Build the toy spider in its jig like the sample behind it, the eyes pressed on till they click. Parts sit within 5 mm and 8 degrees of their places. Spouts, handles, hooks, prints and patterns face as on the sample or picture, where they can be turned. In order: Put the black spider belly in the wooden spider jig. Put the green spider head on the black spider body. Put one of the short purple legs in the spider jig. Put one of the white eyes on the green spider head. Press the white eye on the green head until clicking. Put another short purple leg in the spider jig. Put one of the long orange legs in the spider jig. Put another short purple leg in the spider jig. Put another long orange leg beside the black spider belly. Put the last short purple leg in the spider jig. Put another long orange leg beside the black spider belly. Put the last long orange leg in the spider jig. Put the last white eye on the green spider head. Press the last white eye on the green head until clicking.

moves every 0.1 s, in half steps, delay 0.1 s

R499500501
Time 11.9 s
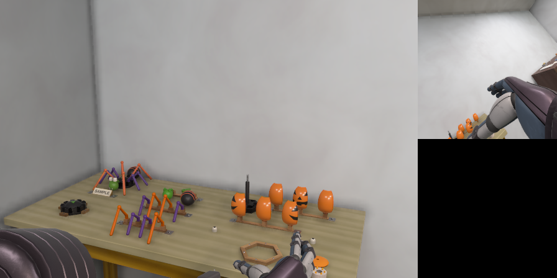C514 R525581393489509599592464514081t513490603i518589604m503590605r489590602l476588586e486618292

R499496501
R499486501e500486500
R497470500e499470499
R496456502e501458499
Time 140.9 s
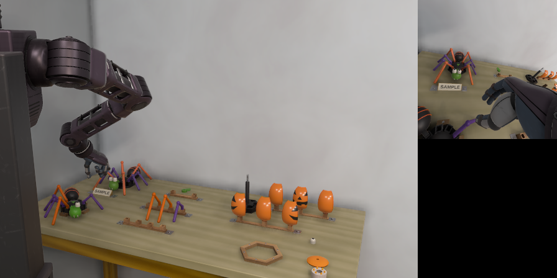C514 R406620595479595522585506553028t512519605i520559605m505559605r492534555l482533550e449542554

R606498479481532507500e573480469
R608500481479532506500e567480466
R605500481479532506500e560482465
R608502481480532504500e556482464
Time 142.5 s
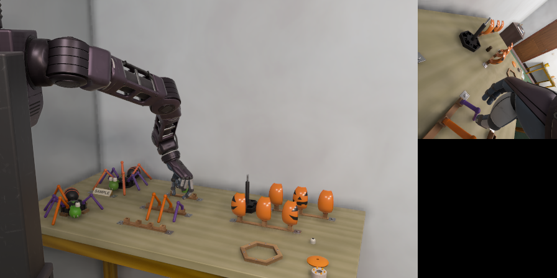C514 R477633581480597488592514462028t512519605i520559605m505559605r492534555l482533550e468544543

R499498499
hold
hold
R497504497
R496510496501500499500
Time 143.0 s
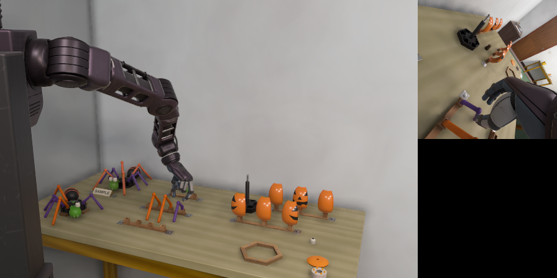C514 R477634581480597487591513461028t512519605i520559605m505559605r492534555l482533550e466544544

R494516495
R496518496
R496518496
R496514496
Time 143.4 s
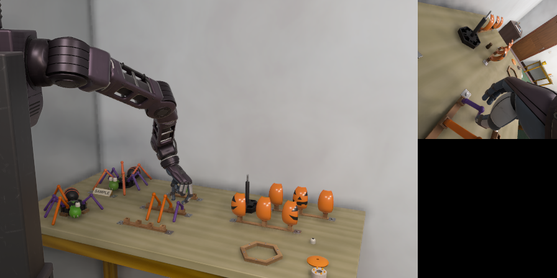C514 R477637581481597488591513461028t512519605i520559605m505559605r492534555l482533550e465546544

R496508496
R497502497
hold
hold
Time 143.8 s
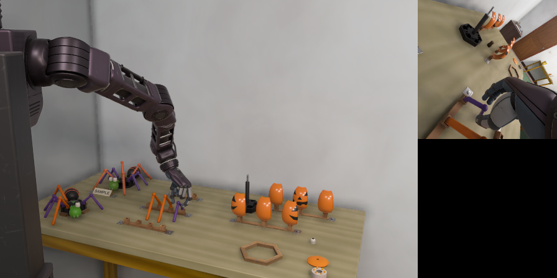C514 R476639580481597488591513461028t512519605i520559605m505559605r492534555l482533550e463548544

hold
Rt500506500i500495500m500495500
hold
Rt500506500i500495500m500495500
Rt500506500i500494500m500495500
Rt500505500i500495500m500495500
